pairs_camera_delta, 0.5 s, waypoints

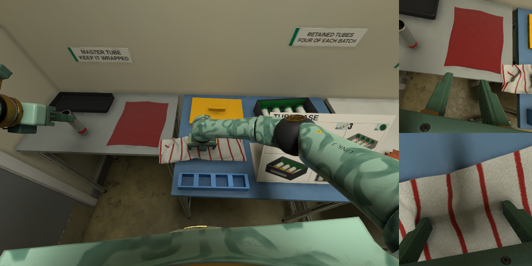R 11 66 769, 0 40 92, 100 -3 1, 99. L -397 -44 474, 8 1 100, 99 9 -8, 36. Base. Camera 679, 0 -58 -81

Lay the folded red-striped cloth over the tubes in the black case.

R: position x=-10 y=-5 z=-8 rotation rx=+0.0 ry=+0.4 rz=-0.3 grip=+1 | L: position x=+0 y=+0 z=+1
